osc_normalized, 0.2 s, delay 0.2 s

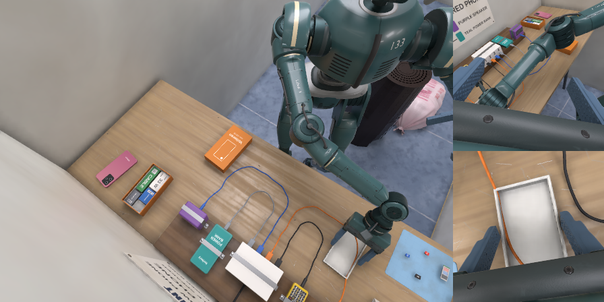R 626 17 25, 50 -31 -81, -54 -84 -1, 80. L 399 125 357, 15 -92 -37, -94 -2 -34, 110. Base. Camera 740 -307 891, -43 -9 -90, -12 99 -4

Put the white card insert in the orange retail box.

[-0.001, 0.001, 0.100, 0.000, 0.000, 0.000, -0.37, 0.000, 0.000, 0.000, 0.000, 0.000, 0.000, -1.00, 0.000, 0.000, 0.000]
